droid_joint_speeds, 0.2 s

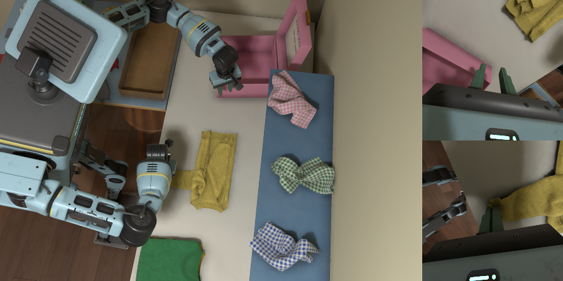R joints 91 12 -112 103 68 -69 8, 344 -9 795, 0 1 -100, 100 0 0, 3. L joints 100 49 -95 85 86 -80 -24, 539 328 924, 1 1 -100, -87 -49 -1, 30. Torso joints 477. Base. Camera 623 -611 2399, -7 43 -90, 99 13 -1

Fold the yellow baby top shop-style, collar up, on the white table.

[0.31, 0.05, 0.09, 0.26, 0.04, -0.16, 0.15, 0.98, 0.35, 0.13, 0.04, 0.25, 0.05, -0.15, 0.10, 0.72, -0.069, 0.000, 0.000, 0.00]
